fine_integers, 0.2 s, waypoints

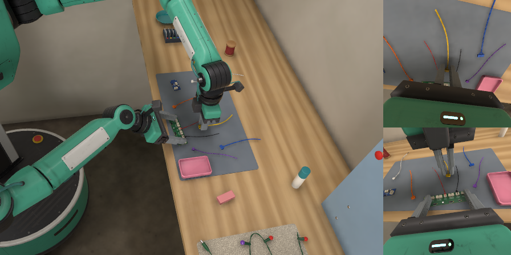R 613 292 16, 52 66 -54, 78 -62 0, 85. L 673 351 28, -1 -1 -100, 70 -72 0, 13. Camera 921 -279 870, -25 56 -79, 84 53 10
61291,29214,1597,-21927,-10611,-12059,8477,67297,35053,2765,29044,11839,-239,1306

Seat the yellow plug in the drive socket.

61388,29186,691,-22092,-10633,-11886,8482,65559,32640,2218,28704,12623,-244,862
